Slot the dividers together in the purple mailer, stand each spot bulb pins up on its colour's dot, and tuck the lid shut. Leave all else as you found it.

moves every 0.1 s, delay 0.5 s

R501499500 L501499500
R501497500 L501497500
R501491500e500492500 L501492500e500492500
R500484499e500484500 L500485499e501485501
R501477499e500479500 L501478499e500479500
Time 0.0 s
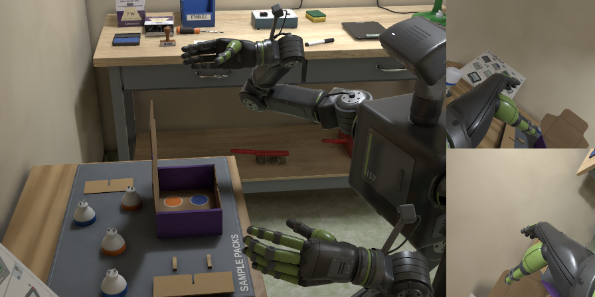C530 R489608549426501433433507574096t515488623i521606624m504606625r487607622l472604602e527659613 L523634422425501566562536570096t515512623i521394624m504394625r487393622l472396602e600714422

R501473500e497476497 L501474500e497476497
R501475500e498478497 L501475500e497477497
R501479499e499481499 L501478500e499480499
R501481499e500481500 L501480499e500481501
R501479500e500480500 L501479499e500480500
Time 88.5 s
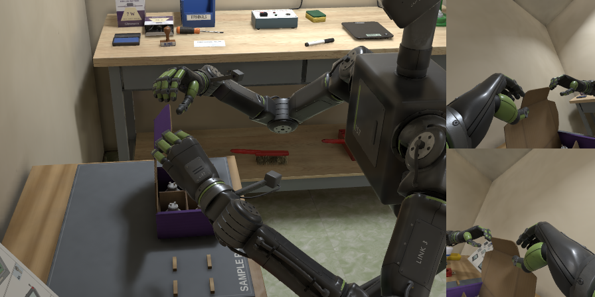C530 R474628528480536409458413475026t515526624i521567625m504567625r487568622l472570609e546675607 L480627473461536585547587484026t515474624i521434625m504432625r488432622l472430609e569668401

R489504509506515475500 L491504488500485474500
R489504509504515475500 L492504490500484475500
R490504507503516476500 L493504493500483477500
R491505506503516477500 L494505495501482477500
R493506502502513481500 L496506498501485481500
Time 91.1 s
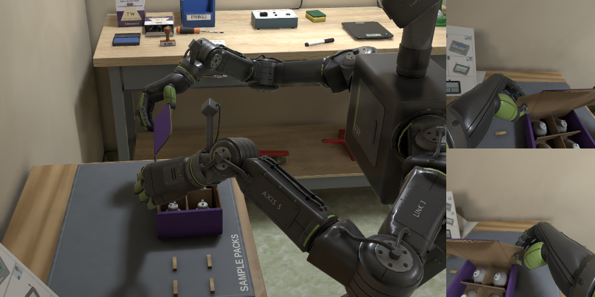C530 R461644531493572431400496506013t515533624i521560626m504560626r487559622l472560609e532646616 L470642467477571566596505529012t515465624i521438625m504438625r488441622l472440610e559631392

Rt501512495i500494497m501497498 Lt500495500i500505500m500498500
Rt502520491i499491495m501495496 Lt500501500i500505500
Rt502521491i499490496m501494497r501496498 Lt501493497i500503498m500504499r500502499l500501500
Ri499490496r501495498l500499500 Lt502485494i500507496m500506498
Rr501495497 Lt503477491i499510495m501507498r500503499
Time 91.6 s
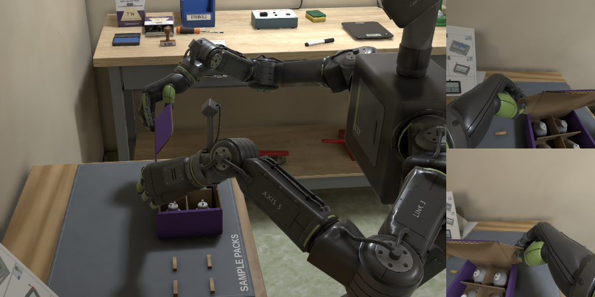C530 R461644531493572431400496506001t515538625i521553626m504554626r487552622l473553609e532646616 L470642467477571566596504529003t515462624i521443625m504444625r488448622l473447610e559631392

R502499501499501501500 L502499501500499500500t502479491
R505499501499507501500 L504499501500493501500i499511496
R509500500499513502500 L507500502500487502500t502481492m500506497r501504498
R511500500499517502500e501502500 L510500503501483502500r501505498e497500502
R511500499498519501500 L511500504501481502500i499511495m500507497
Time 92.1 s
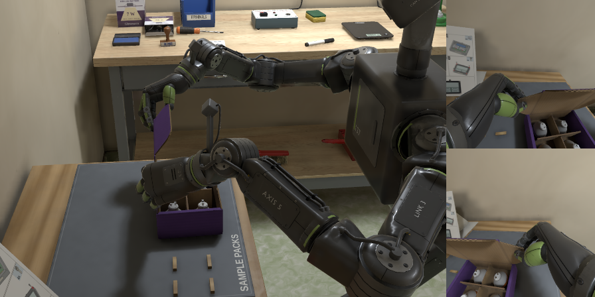C530 R461644531493572431400496506000t515540624i521552625m504554625r487550622l472550610e532646616 L470642467477571566596504529000t515460624i521446625m504445625r487449622l473448610e559631392

R510500498498520501500 L510500505501481502500
R510501498498519501500 L510500505502481502500
R511501497498520500500 L510500506503480501500
R512501495498520500500 L510500507502480501500
R512501493498518500500 L511500510502482501500e476500521
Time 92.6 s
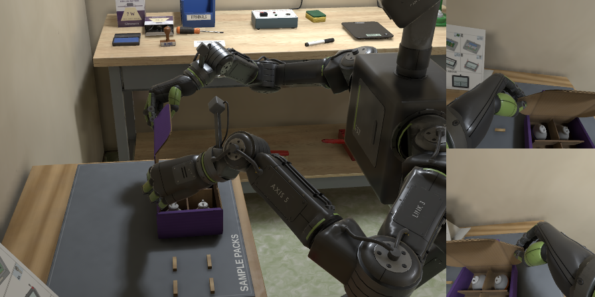C530 R463644531480570432403493522000t515540624i521552625m505553625r487549622l472550610e533648616 L471642468465571561590506544000t515458624i521446625m504444625r487448622l473448610e558631392

R513501491498514500500 L511500512502486500500
R513501488499505499500 L510500514501494499500
R511500487500498499500 L507499515500502499500
R507500490500496499500 L504499511500504499500
Ri499486494r501500500 L502499506
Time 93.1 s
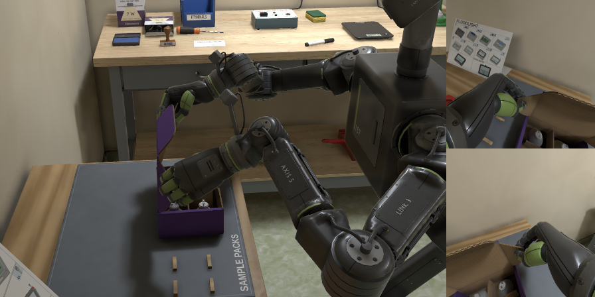C530 R468644530454568442418492556000t515539624i521552625m505554625r487550622l472550610e528651608 L476642470442568546567508574000t515459624i521447625m504444626r487448622l473448610e550634399

Lt500482492i499514494m500504498
hold
Rt500514495i499490496m500498499 Lt500486494i499511496m500503498
R503499496500495499500t500505499i500497499m500499500 L502499504500504499500t500495499i500504499m500501500
R505499496501492498500t500499500i500501500m500501500r500501500l500501500e502496508 L503499505500507498500t500501500i500499500m500499500r500499500l500499500
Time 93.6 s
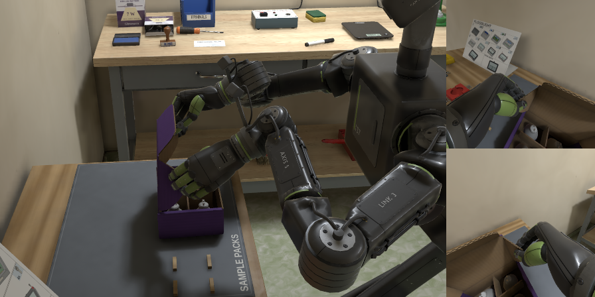C530 R472645526448567447424493565000t516540624i521555626m505552625r488546620l472550610e525652601 L479643474438567540559507580000t516458624i521444626m504447625r488453620l473448610e543633405

R505499496501490498500t500497500i500503500m500503500r500503500l500504500 L503500505500509498500t500503500i500497500m500497500r500496500l500496500
R505499495501489499500t499495500i500504500m500505500r500505500l500505500 L503500506500511500500t500505500i500496500m500495500r500494500l500494500
R504500495500488500500t499482499i500516499m500517500r499521502l500523500 L504500506500512500500t499519499i500485499m500486500r500480501l500482500
R504500496500487501500t499481500i500519498r499525502 L503500505500512500500t499520500i500480498m500485500r500476501l500482500
R504500496500488501500t499486500i499519497m500515500r499520501 L503500505500512500500i500481498m500485501
